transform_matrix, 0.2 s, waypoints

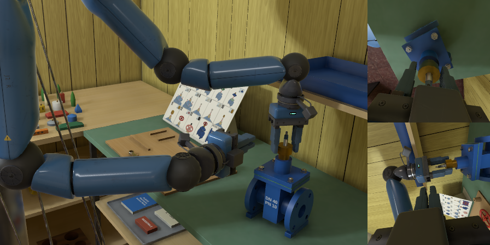R 521 -16 1091, 68 73 0, 0 0 -100, 7. L 645 118 1017, 0 0 -100, 98 18 0, 48. Base. Camera 373 -938 1497, 0 93 -37, 100 1 2
right matrix: 0.733 0.004 0.681 0.521 -0.681 -0.001 0.733 -0.016 0.004 -1.000 0.002 1.091; gripper: 0.007
left matrix: -0.178 0.984 -0.001 0.645 0.984 0.178 0.003 0.118 0.003 0.000 -1.000 1.017; gripper: 0.048
base: 0.000 0.000 0.000

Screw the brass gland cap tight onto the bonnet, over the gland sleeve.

right matrix: 0.732 0.005 0.681 0.521 -0.681 -0.001 0.732 -0.016 0.004 -1.000 0.002 1.091; gripper: 0.009
left matrix: -0.599 0.801 -0.001 0.645 0.801 0.599 0.001 0.118 0.002 0.000 -1.000 1.018; gripper: 0.037
